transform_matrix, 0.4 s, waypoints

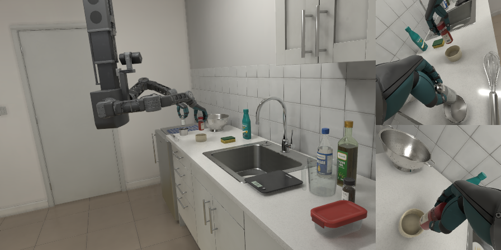R 635 69 166, 0 0 -100, 88 48 0, 34, tips 16 21 124, 21 69 125, 4 71 125, -12 65 122. L 476 287 165, 0 -1 -100, -86 51 0, 25, tips 16 -25 124, 21 -65 125, 4 -66 126, -12 -59 122. Base. Camera 722 -1894 569, -9 97 -21, 99 8 -9
right matrix: -0.481 0.877 -0.003 0.635 0.877 0.481 -0.002 0.069 0.000 -0.003 -1.000 0.166; gripper: 0.034; thumb: 0.016 0.021 0.124; index: 0.021 0.069 0.125; middle: 0.004 0.071 0.125; ring: -0.012 0.065 0.122
left matrix: -0.507 -0.862 -0.002 0.476 -0.862 0.507 -0.006 0.287 0.007 -0.002 -1.000 0.165; gripper: 0.025; thumb: 0.016 -0.025 0.124; index: 0.021 -0.065 0.125; middle: 0.004 -0.066 0.126; ring: -0.012 -0.059 0.122
base: 0.000 0.000 0.000

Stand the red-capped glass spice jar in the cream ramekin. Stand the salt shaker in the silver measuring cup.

right matrix: -0.488 0.873 -0.004 0.635 0.873 0.488 -0.002 0.068 0.000 -0.005 -1.000 0.166; gripper: 0.020; thumb: 0.017 0.045 0.118; index: 0.021 0.056 0.122; middle: 0.004 0.060 0.122
left matrix: -0.503 -0.865 -0.002 0.475 -0.865 0.503 -0.005 0.287 0.006 -0.001 -1.000 0.165; gripper: 0.011; thumb: 0.018 -0.052 0.115; index: 0.020 -0.050 0.120; middle: 0.004 -0.055 0.122; ring: -0.012 -0.060 0.122
base: -0.005 0.012 0.010
